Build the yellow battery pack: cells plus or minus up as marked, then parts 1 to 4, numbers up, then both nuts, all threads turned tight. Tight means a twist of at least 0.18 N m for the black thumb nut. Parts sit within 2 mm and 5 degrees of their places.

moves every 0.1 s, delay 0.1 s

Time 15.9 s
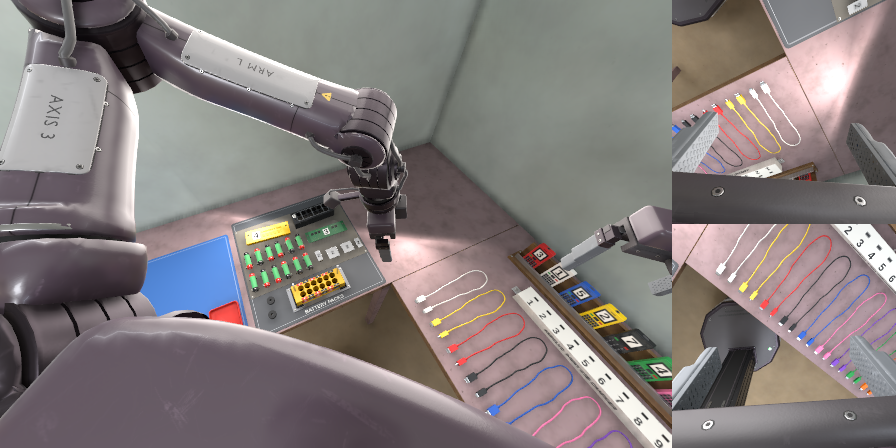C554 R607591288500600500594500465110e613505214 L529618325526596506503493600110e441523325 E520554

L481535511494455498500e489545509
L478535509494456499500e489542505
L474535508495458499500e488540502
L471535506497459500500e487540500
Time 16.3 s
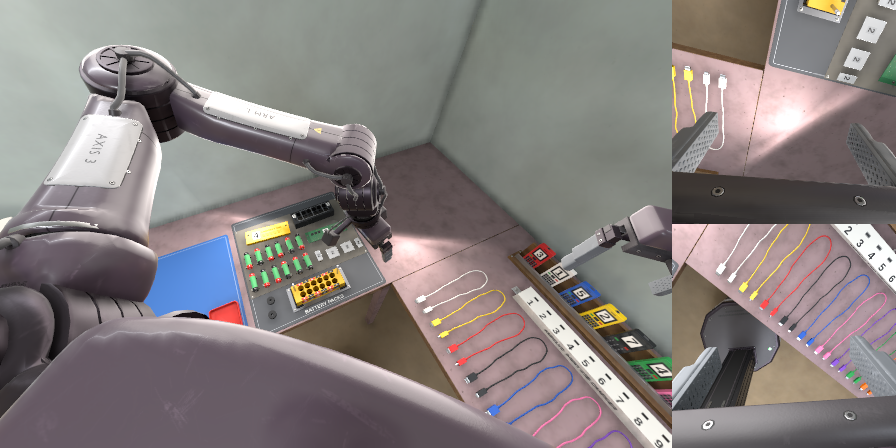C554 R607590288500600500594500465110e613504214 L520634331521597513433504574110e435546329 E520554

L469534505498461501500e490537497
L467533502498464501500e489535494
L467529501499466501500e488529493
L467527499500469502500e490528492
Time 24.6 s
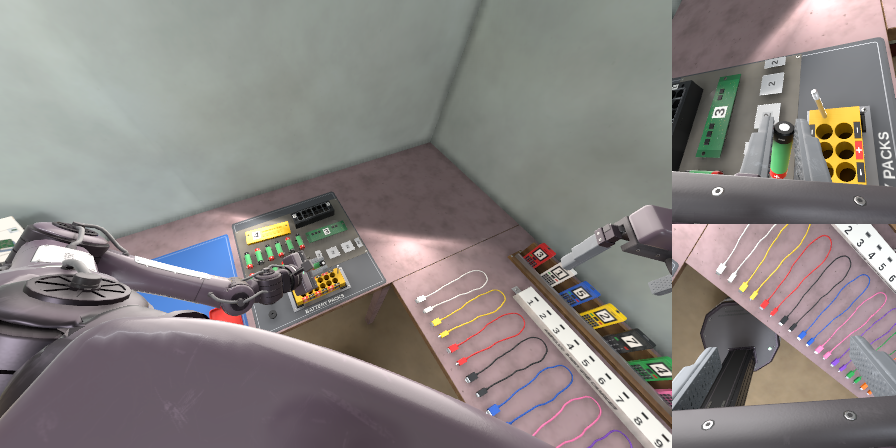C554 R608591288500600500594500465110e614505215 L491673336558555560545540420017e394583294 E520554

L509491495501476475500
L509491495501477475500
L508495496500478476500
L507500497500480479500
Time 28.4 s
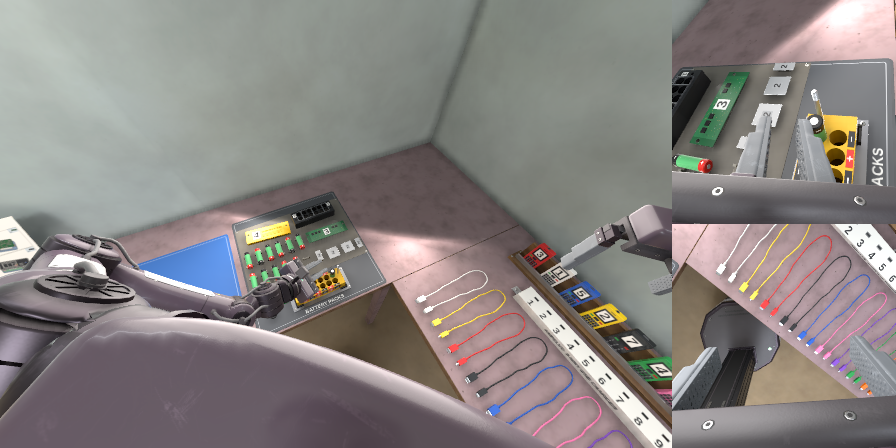C554 R608591288500600500594500465110e614504215 L489675335557555560544541420021e394585293 E520554

L486506501500524525500
L486506502500523526500
L487505502500523526500
L487505502499524526500
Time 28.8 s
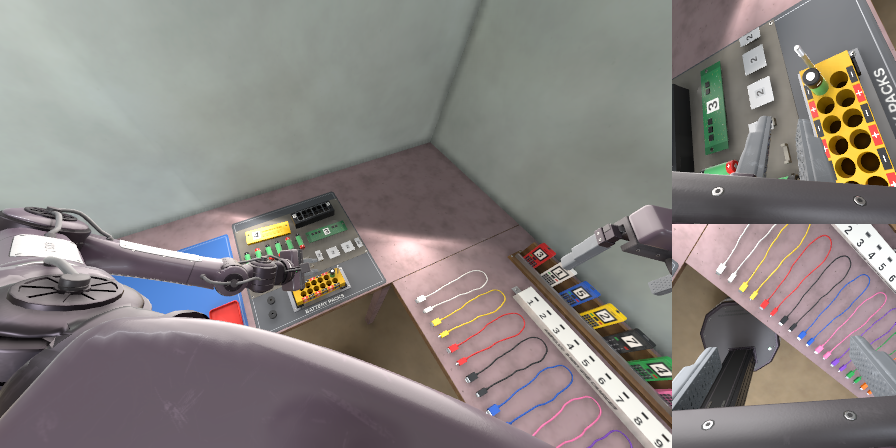C554 R608591288500600500594500465110e614505215 L483678336550576541495550413021e391575297 E520554

L487506502499524526500
L486506502500523526500
L486506501500523526500e518500521
L487505501500524526500
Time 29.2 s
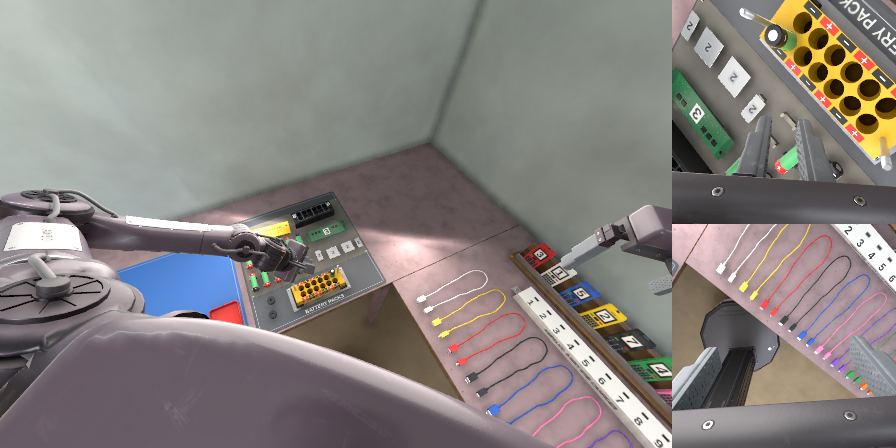C554 R608591288500600500594500465110e614504215 L477681337528592527447538424021e396573303 E520554

L487505501500524526500
L487506500500523527500
L488510501500521524500
L490515501500518521500
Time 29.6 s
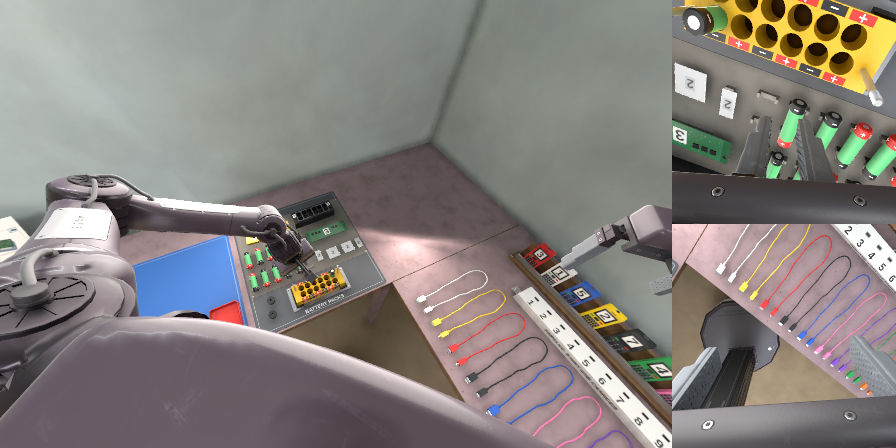C554 R608590288500600500594500465110e614504215 L472683338503597523417515446021e404574310 E520554

L493518500500512514500
L497516499500505506500
L498511498
L499504498
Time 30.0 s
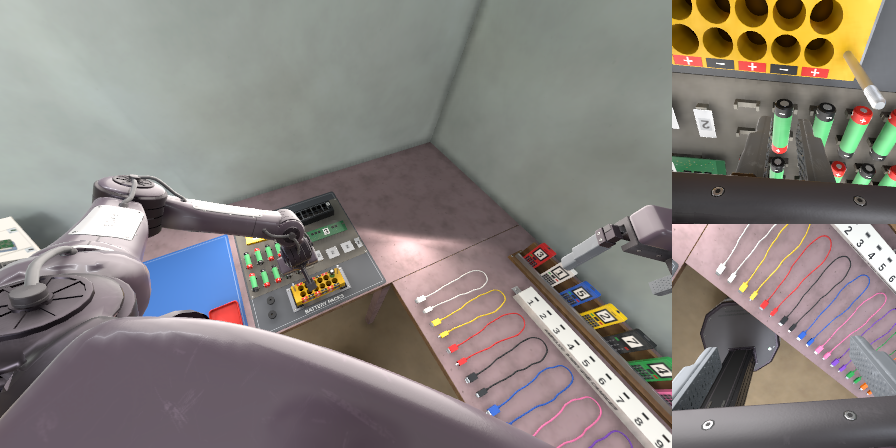C554 R607591288500600500594500465110e614504214 L469690339489597523409500459021e413579314 E520554

hold
hold
hold
hold
hold
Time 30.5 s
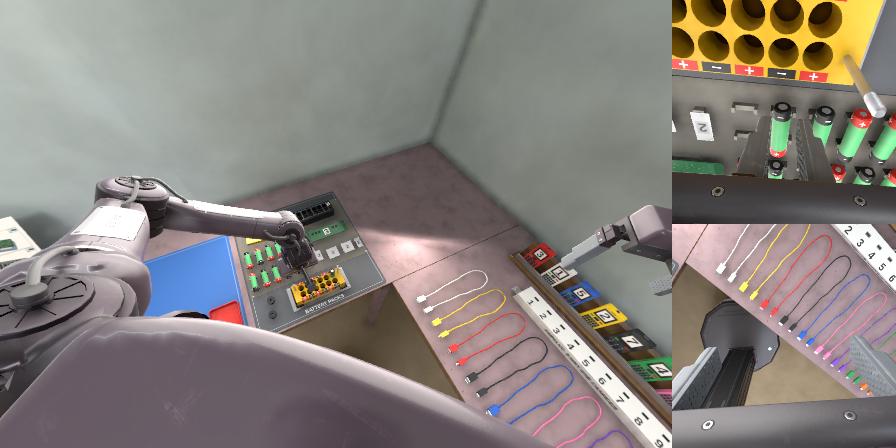C554 R608590288500600500594500465110e614505214 L469691339490597523409500459021e414580314 E520554

L500500500
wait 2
L500507499500501500507
L500514499
L500515499
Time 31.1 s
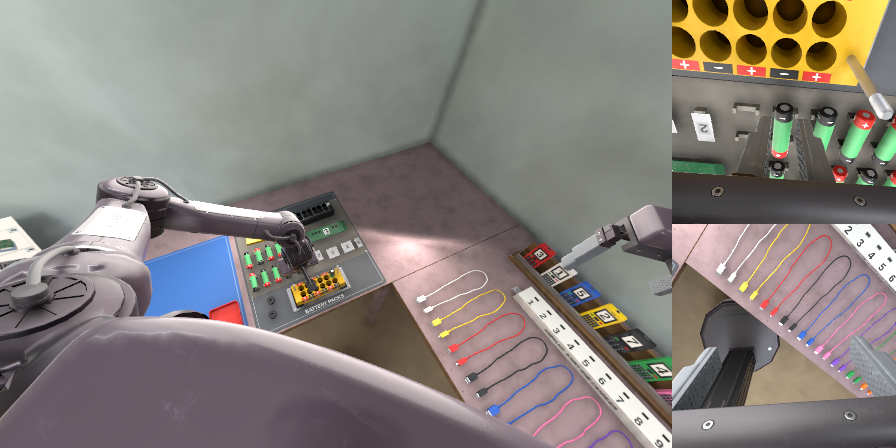C554 R608590288500600500594500465110e614505214 L470693339490597523408500460021e415581314 E520554

L500513499
L500507499
hold
hold
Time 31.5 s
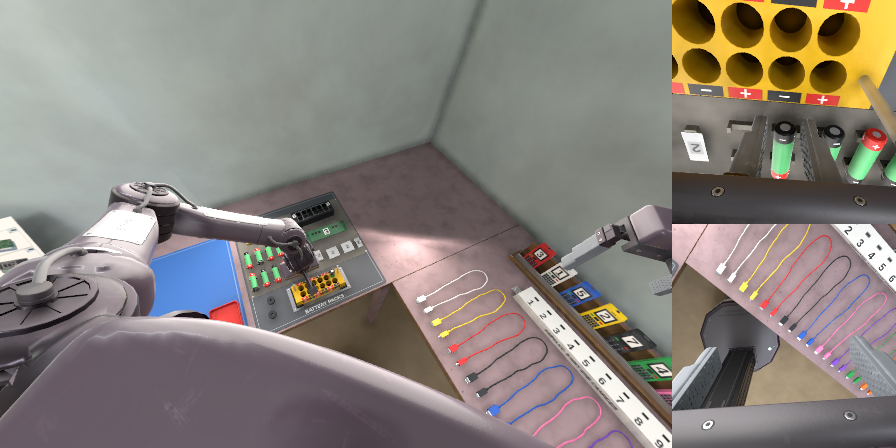C554 R608590288500600500594500465110e614505214 L470698339490597523408500460028e417583314 E520554

L499500499
hold
hold
hold
L499499499500500500493
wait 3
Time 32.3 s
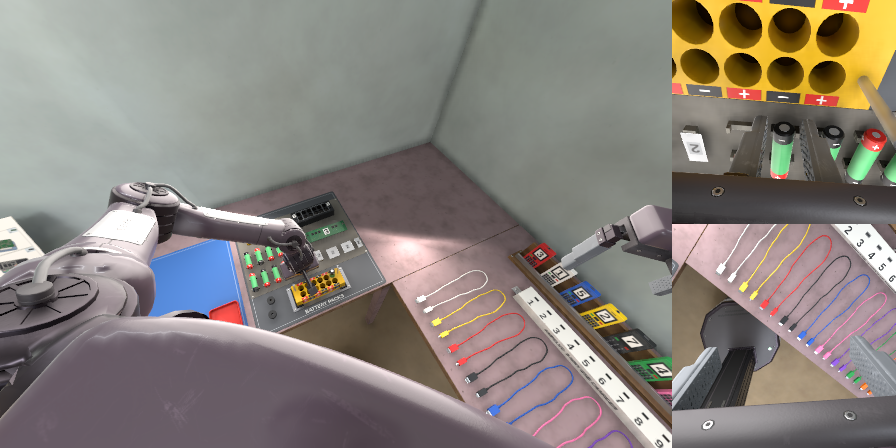C554 R608590288500600500594500465110e614505214 L470698339490597523408500460024e417583314 E520554

L500499500501500500493
hold
L500500499500500500493
hold
L500493499
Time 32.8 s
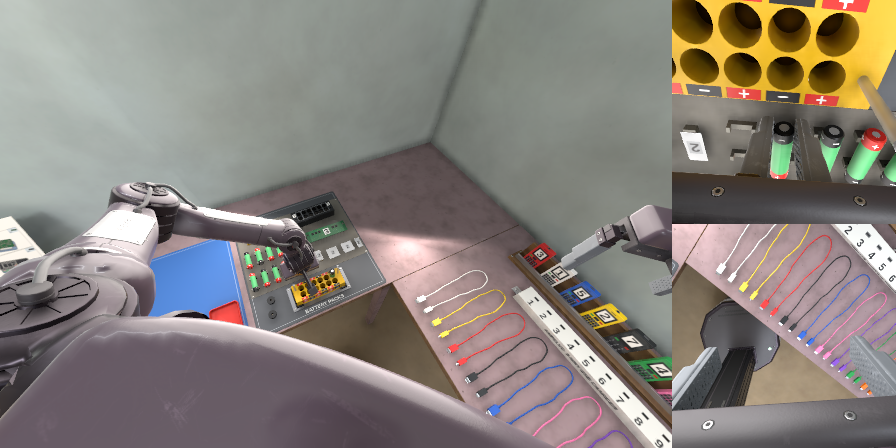C554 R608590288500600500594500465110e614505214 L470698339490597524408500460017e417583314 E520554

L500483499e497490503
L501473499500496496500
L506466497500490489500
L509469495501484482500
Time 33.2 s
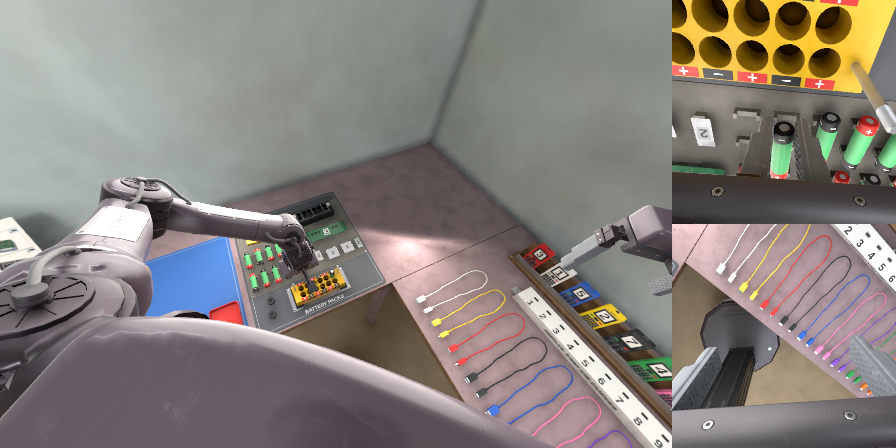C554 R607591288500600500594500465110e614505214 L470690338493597523411504456017e410578313 E520554

L511479495501480477500
L512488495501478476500
L513490495501477475500
L513490494501477475500
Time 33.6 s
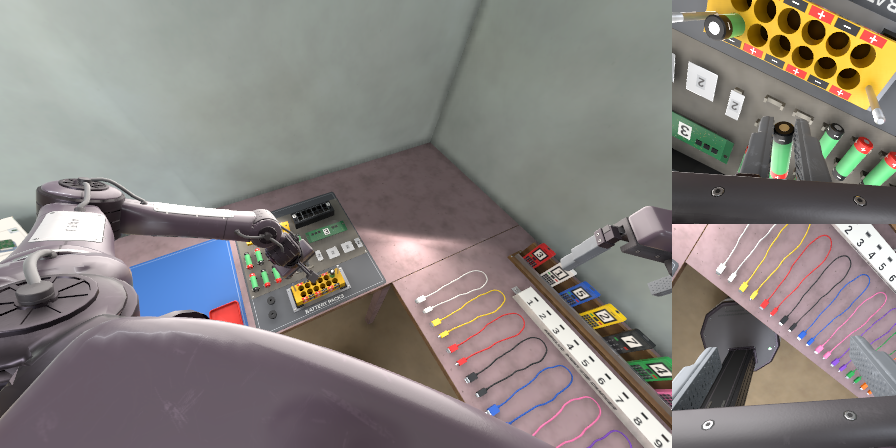C554 R608591288500600500594500465110e614505215 L476681337518595526435532431017e398574305 E520554

L513490495501478475500
L513490495501478475500
L513490494501477475500
L513490493501477475500
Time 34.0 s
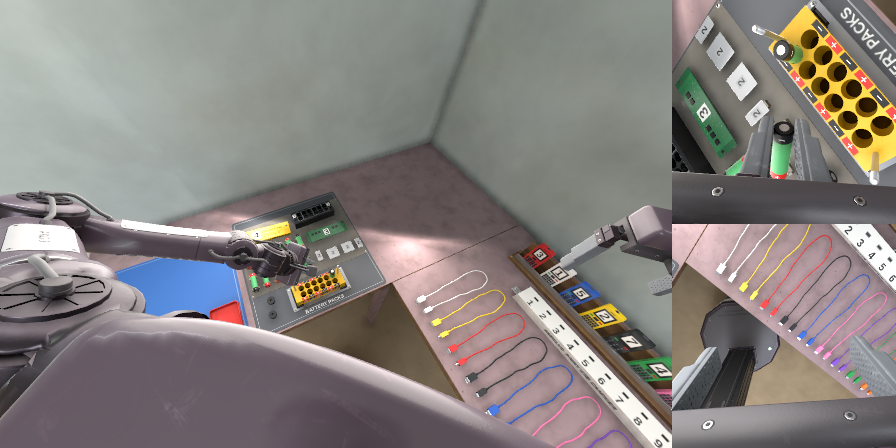C554 R608591288500600500594500465110e614505215 L481677335539585535472548417017e392573299 E520554

L513490494501477475500
L513489495501477475500e504517495
L513489495502478475500e509523497
L514489495502478475500
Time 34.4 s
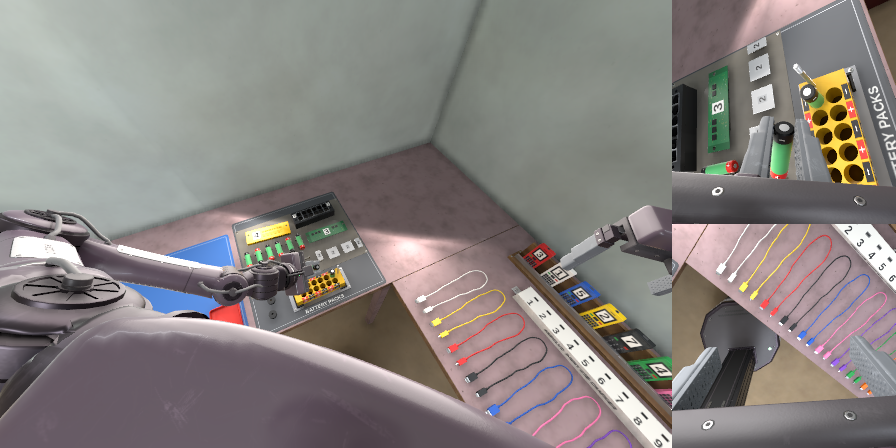C554 R608591288500600500594500465110e614505215 L487673333553567552521549416017e391577295 E520554

L513489495501477475500
L513489494501476475500
L512489494501476476500
L512489495501477476500
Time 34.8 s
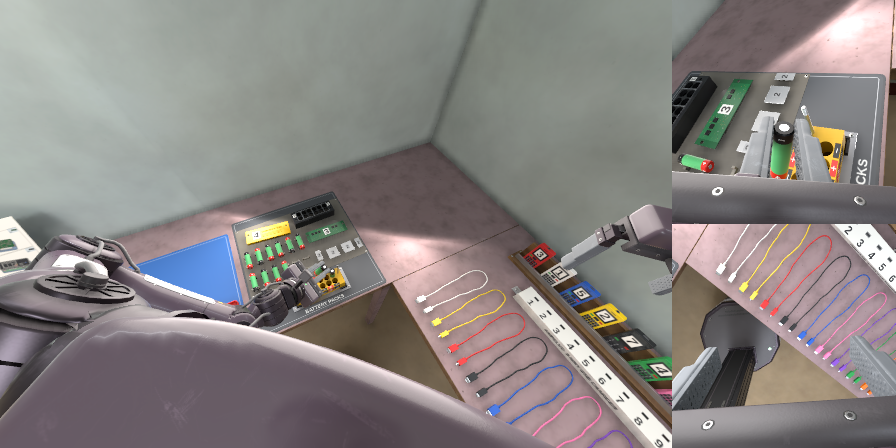C554 R608590288500600500594500465110e614504215 L494668330551543574569530434017e400596289 E520554

L513490495502477476500
L512500496502481480500e529538468
L508515499501487486500e524530464
L504522501500493493500e517520471
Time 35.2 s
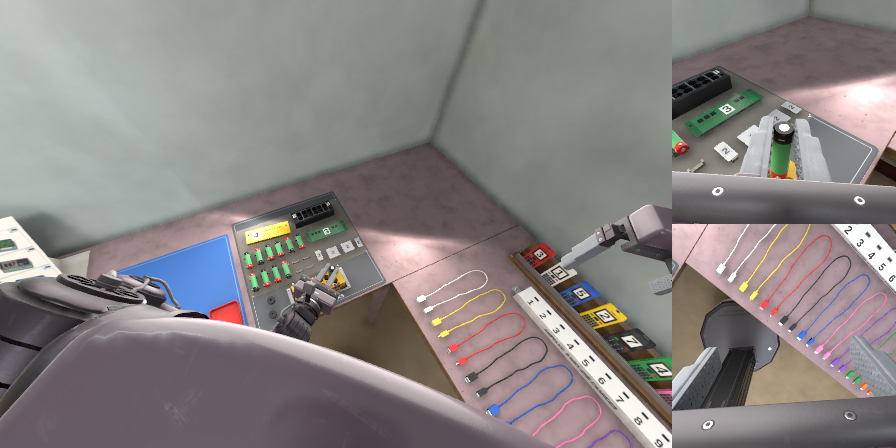C554 R608591288500600500594500465110e614504215 L499667329538527589591504460017e412612276 E520554

L501519502e511511483
L499512501
L499504500
L499501500500500500500
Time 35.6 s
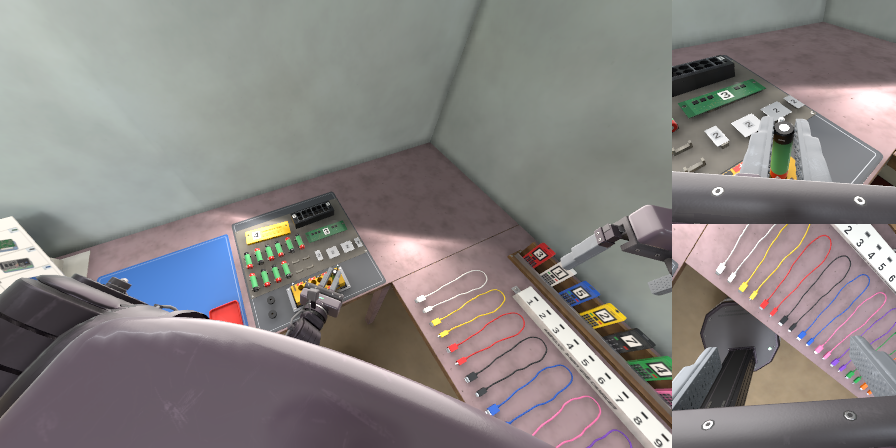C554 R608591288500600500594500465110e614505215 L500674329535526590593500463017e415615271 E520554

hold
hold
L500502499500500499500
L499507499
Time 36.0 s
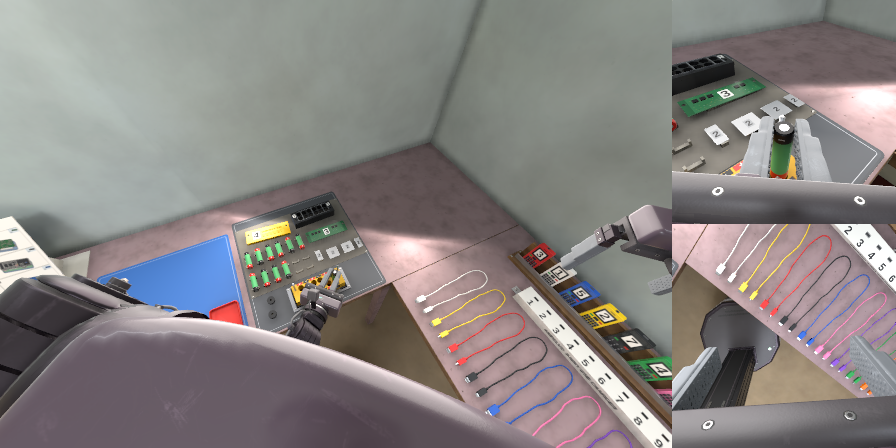C554 R608591288500600500594500465110e614505215 L500674330535526590593500463017e415615271 E520554

L499512500
L499515499
L499515499
L499514499
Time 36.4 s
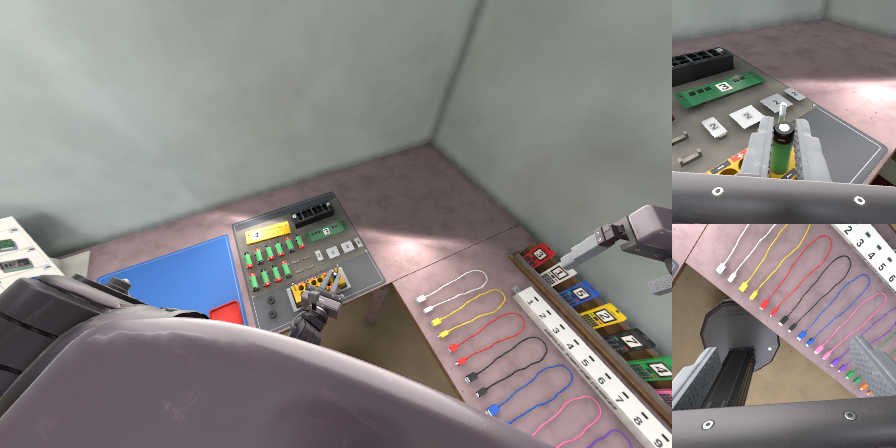C554 R608591288500600500594500465110e614505215 L500680330535525590593500463017e418617270 E520554

L499508499
hold
hold
hold
hold
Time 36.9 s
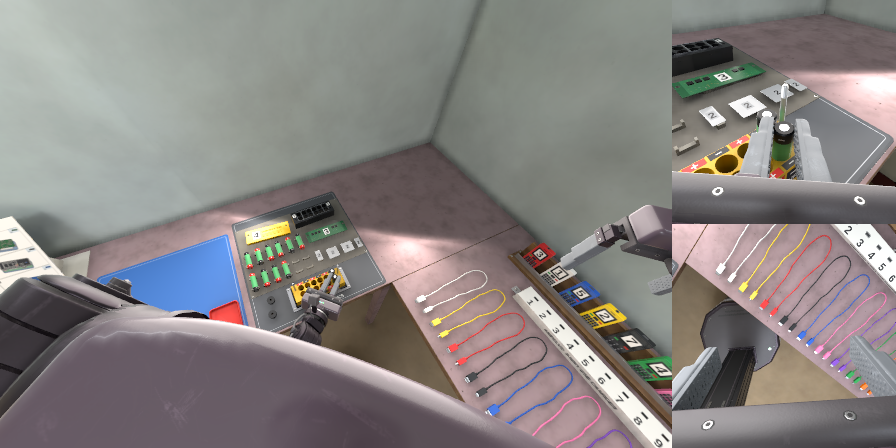C554 R608591288500600500594500465110e614505215 L500683330535526590593500463017e419618269 E520554

hold
hold
hold
L498499500500500500510
L498499500500500500504
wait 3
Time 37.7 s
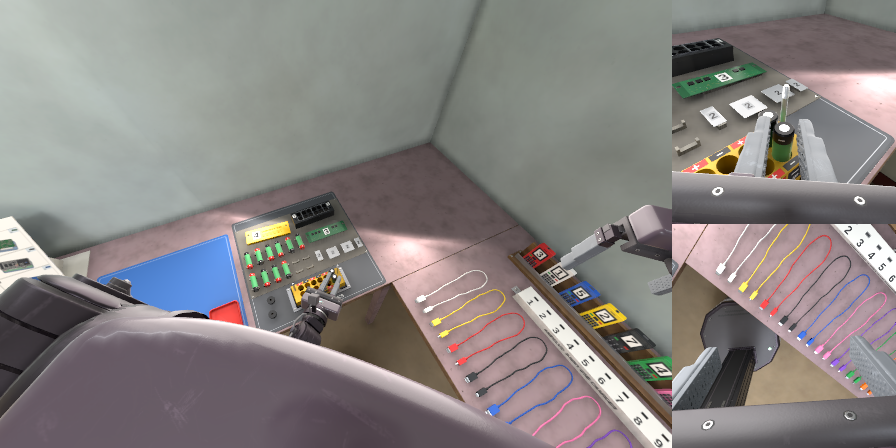C554 R608591288500600500594500465110e614505215 L500683330535526590593500463026e419618269 E520554

hold
L499493498
L499481497
L494475497500504504500
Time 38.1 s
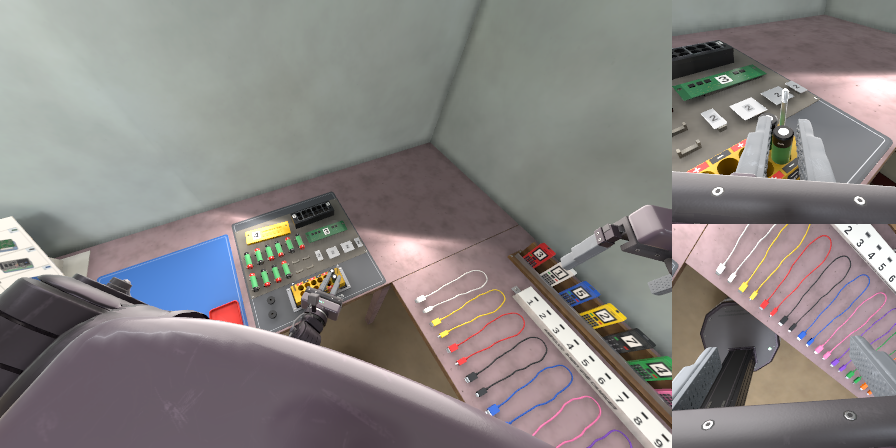C554 R608591288500600500594500465110e614505215 L500681329535526590593500463021e418617269 E520554

L487475498500512512500e464474522
L481482499500518520500e457462529
L477492500500522524500
L476497501499524525500
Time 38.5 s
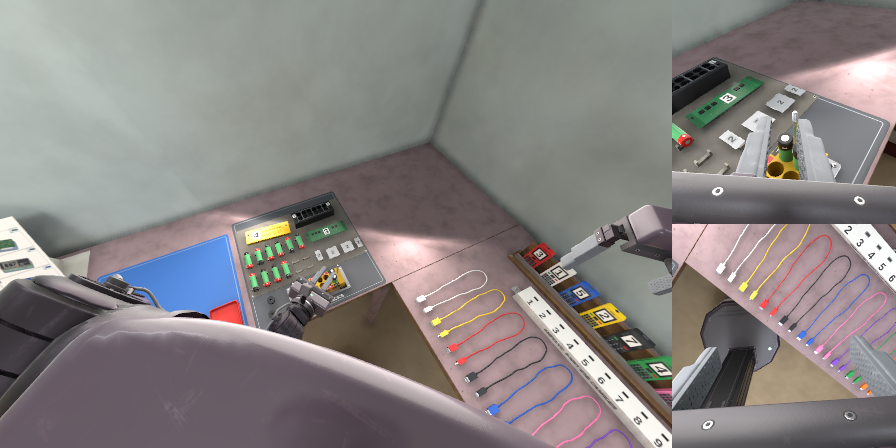C554 R608591288500600500594500465110e614505215 L492672329548538579578523442021e400602280 E520554

L476499501499525526500
L477499500499525527500
L477499501499525526500
L477499501499524526500
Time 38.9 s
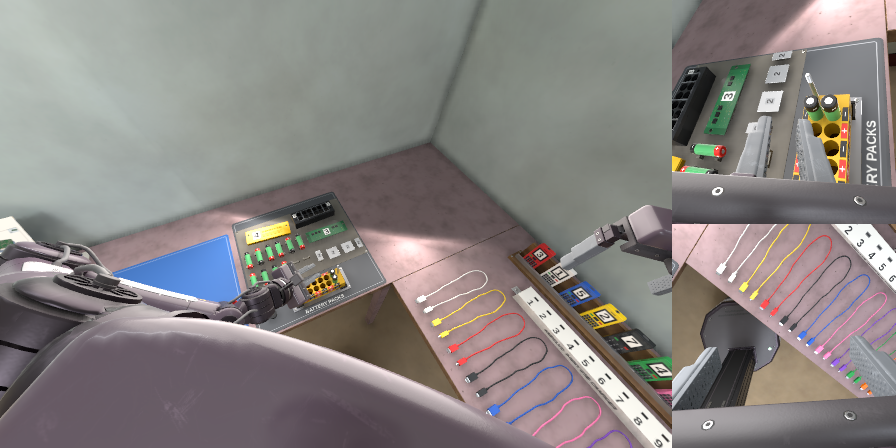C554 R608591288500600500594500465110e614505215 L482671329555560559536546419021e388580287 E520554

L477499500499524526500
L477499500499525526500
L477499500499525526500
L477499500499524527500
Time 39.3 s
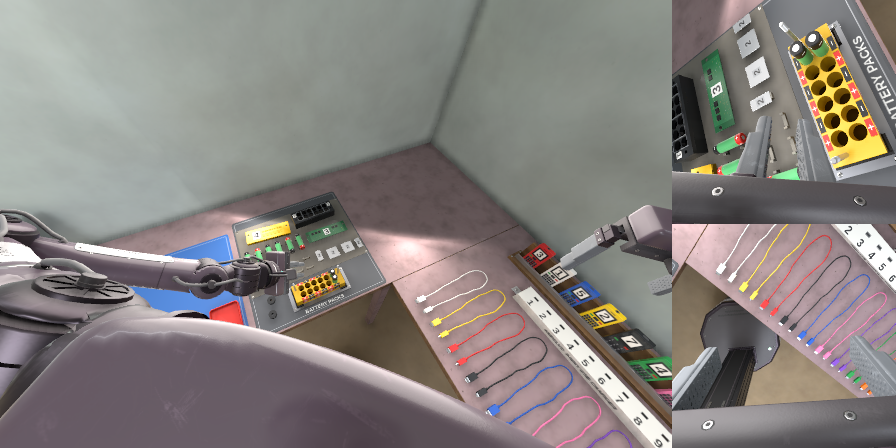C554 R608591288500600500594500465110e614505215 L473671330547578542491551415021e384568288 E520554

L477500500499524527500
L477499501499524527500
L477499501499524527500
L477500500499524527500
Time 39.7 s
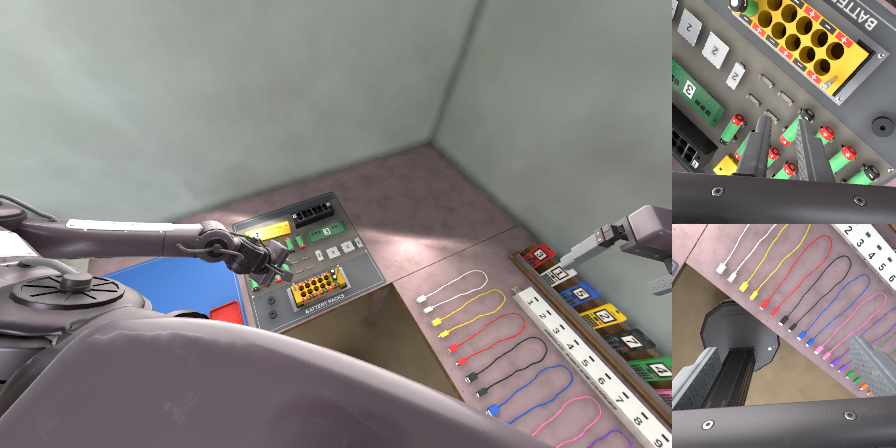C554 R608591288500600500594500465110e614505215 L463671331524593528442537427021e384564291 E520554

L477500500498525527500
L480507500498522524500
L485522500499517520500
L490534499500512513500e519521514
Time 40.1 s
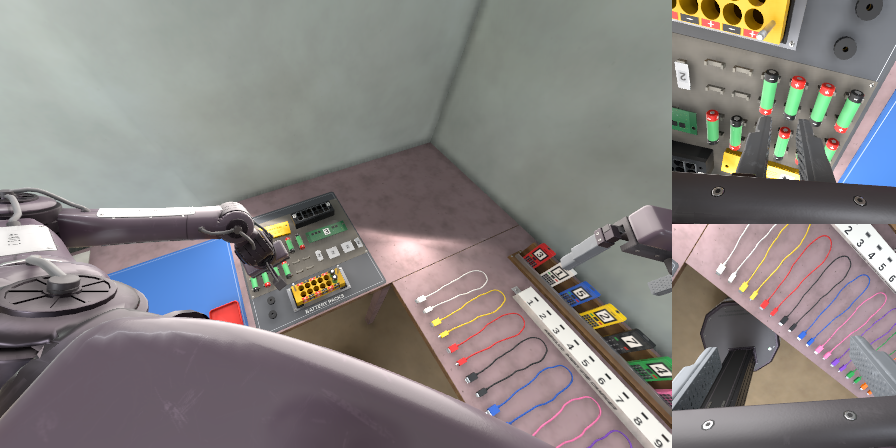C554 R608591288500600500594500465110e614505215 L453675332493597523411505455021e391572298 E520554

L495539498500505506500
L499534498
L500525497
L500514499
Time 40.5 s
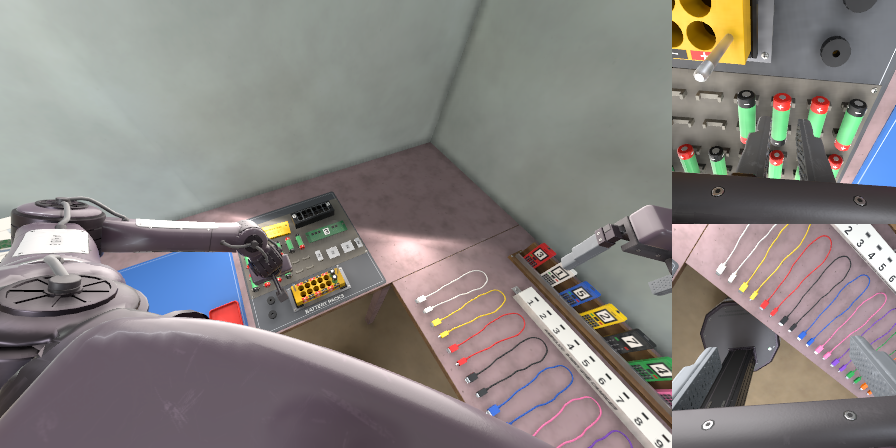C554 R608591288500600500594500465110e614505214 L451688331489597523409499459021e396577300 E520554

hold
hold
hold
hold
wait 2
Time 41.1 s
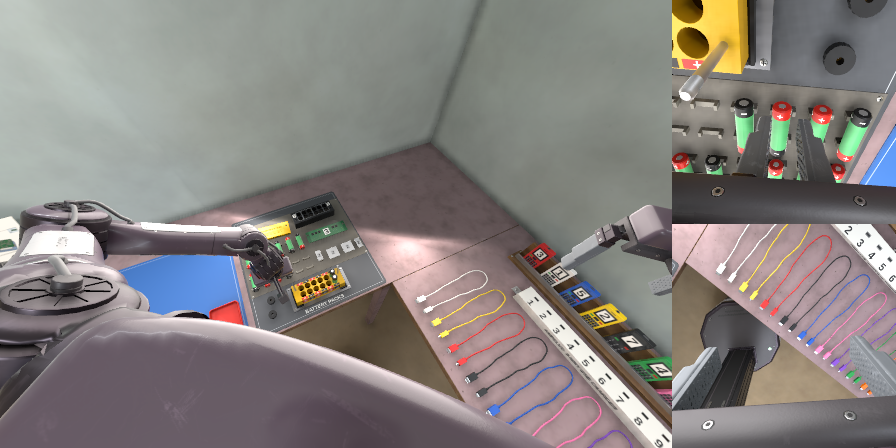C554 R608591288500600500594500465110e614505215 L451691331489597523409500459021e397579300 E520554

L501499499
hold
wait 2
L500507499500501500507
L500515499
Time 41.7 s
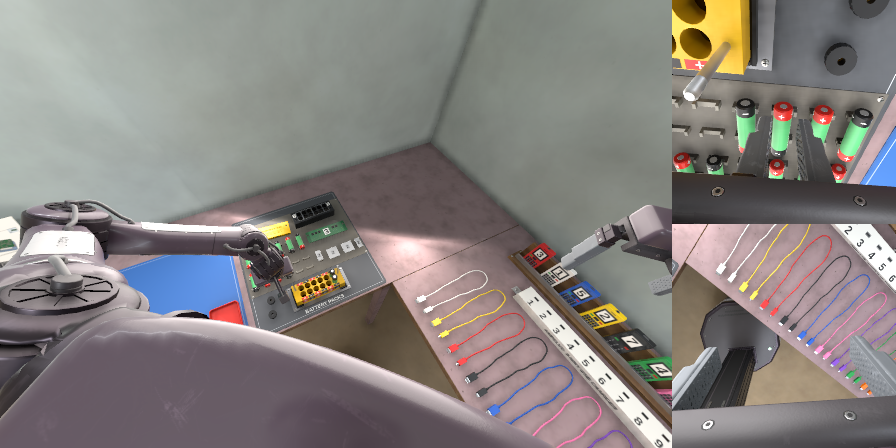C554 R608591288500600500594500465110e614505215 L452691331489597524409500459021e397580301 E520554

L500516499
L501513500
L500508499
hold
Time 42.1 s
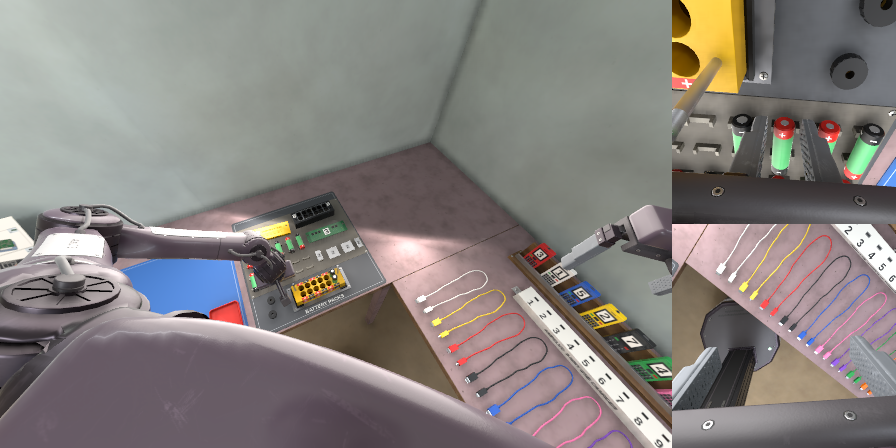C554 R608591288500600500594500465110e614505215 L452698331489597523408500460028e399583301 E520554

L500499499
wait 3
L500499499500500500493
hold
hold
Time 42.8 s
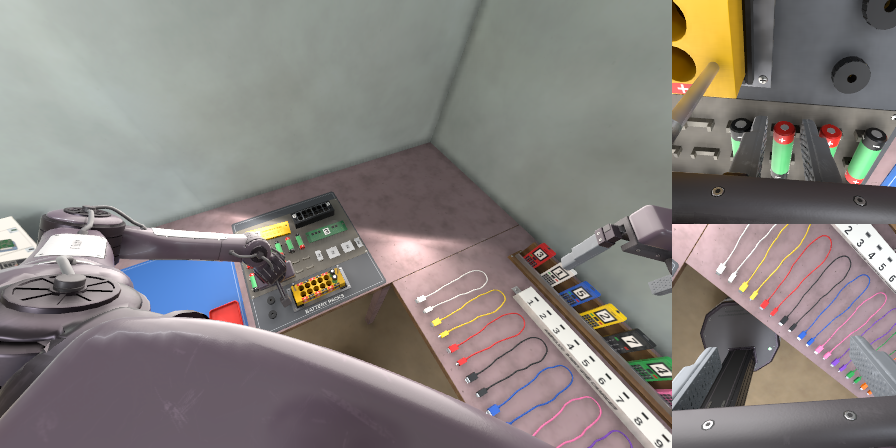C554 R608591288500600500594500465110e614505215 L452698331489597523408500460028e399583301 E520554

L499500499500500500493
hold
L500500499500500500493
hold
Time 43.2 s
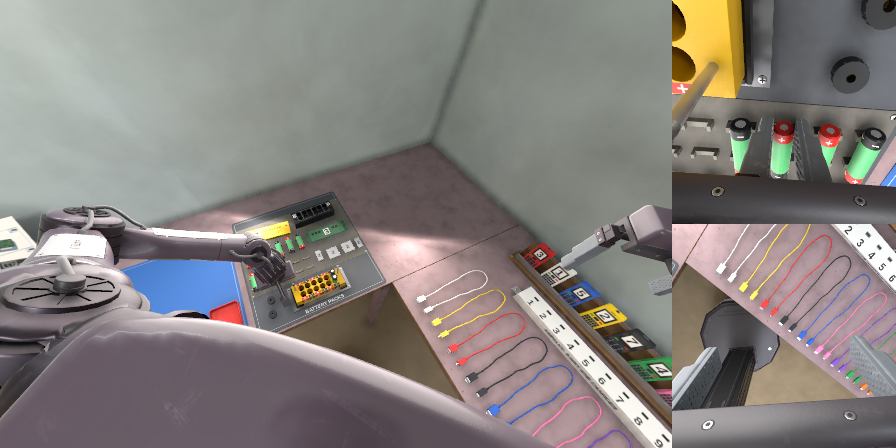C554 R608591288500600500594500465110e614505215 L452698331489597523408500460017e399583301 E520554

hold
L500493499
L500481499500500499500
L503471500501495494500
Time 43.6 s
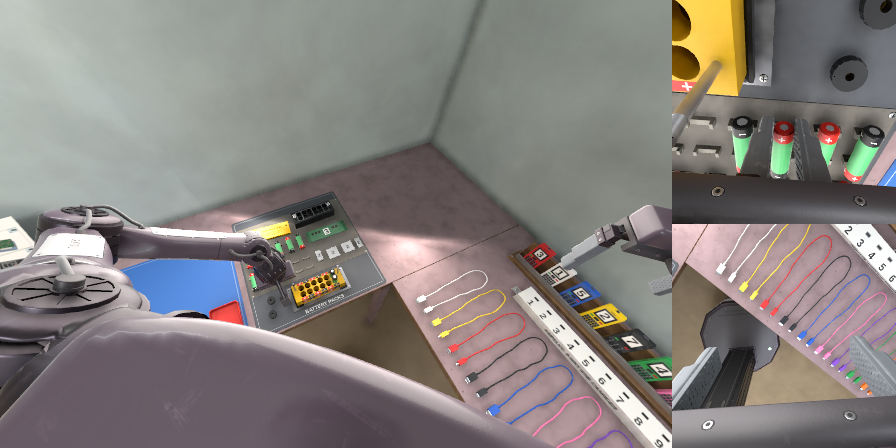C554 R608591288500600500594500465110e614505215 L452696331490597523408500460017e399582301 E520554

L509466500500488487500
L514470499500482480500
L517480499500478476500
L519487499500476474500
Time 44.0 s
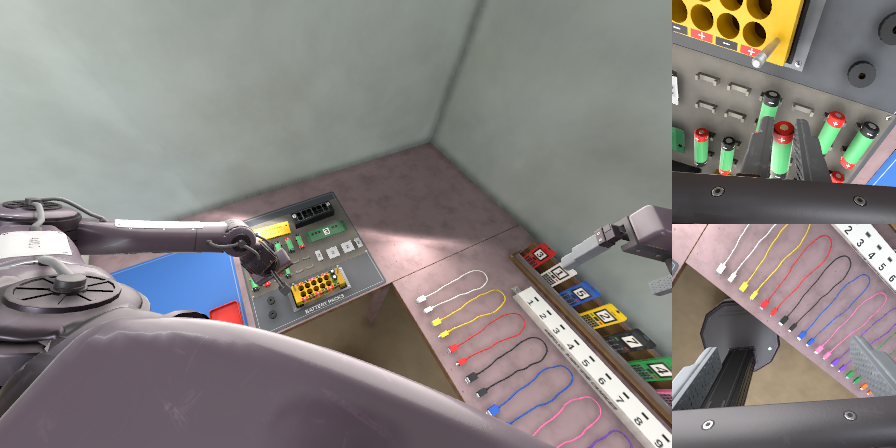C554 R608591288500600500594500465110e614505215 L457683331507597523421520442017e391574297 E520554

L520489500500476473500
L519489500500476473500
L519489500500476473500
L519489499500476473500
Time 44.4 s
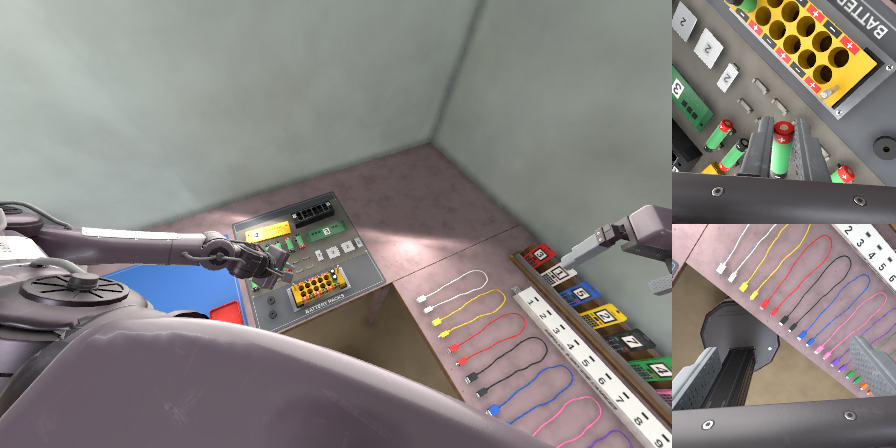C554 R608591288500600500594500465110e614505215 L466678331536588530461543419017e385568291 E520554

L519489499501476473500
L519489499501476473500
L519489499500476473500
L520489499500476474500e507523498
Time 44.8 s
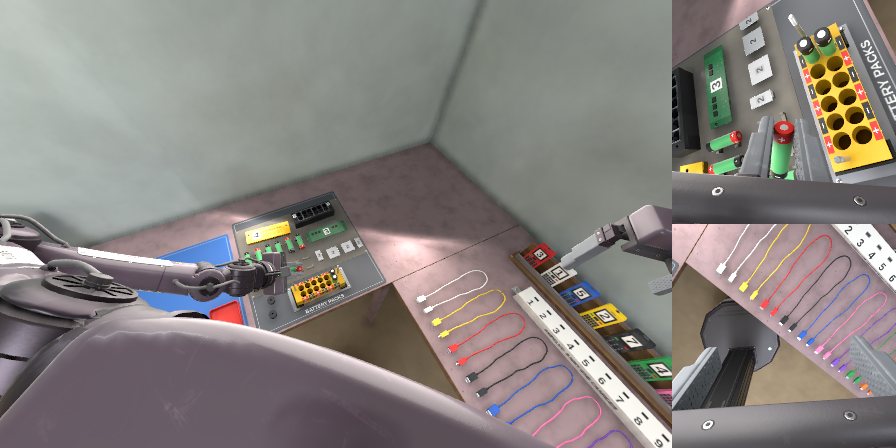C554 R608591288500600500594500465110e614505215 L475672331556567549519548414017e384572287 E520554

L520488500500476474500
L520488500501475473500
L519488499501475473500
L519488499500476474500
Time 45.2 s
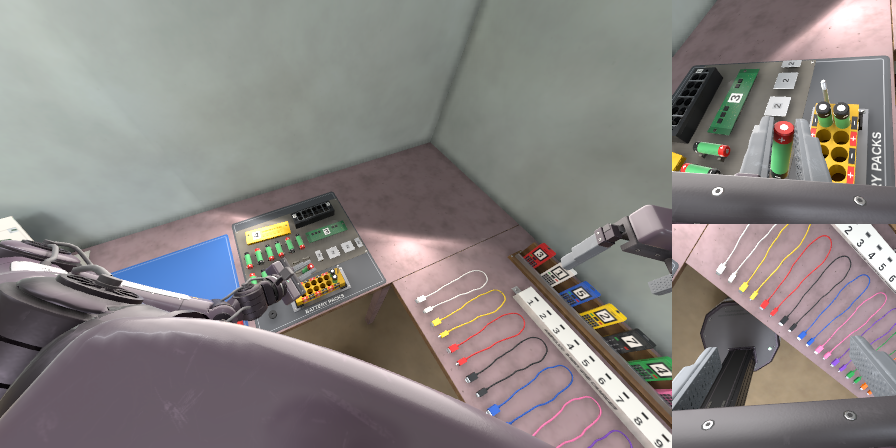C554 R608591288500600500594500465110e614504215 L483668331557547568560532427017e388582285 E520554

L519488500500476474500
L517498500500479478500
L513513500500484484500
L509521500500491490500
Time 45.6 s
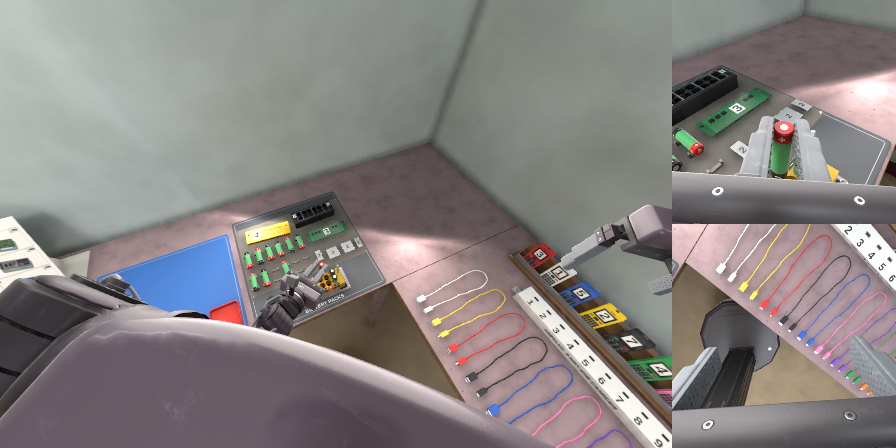C554 R608591288500600500594500465110e614505215 L491667332545529585588505452017e399601278 E520554

L504519501e518515496
L501513500e510507501
L499505500500500500500
hold
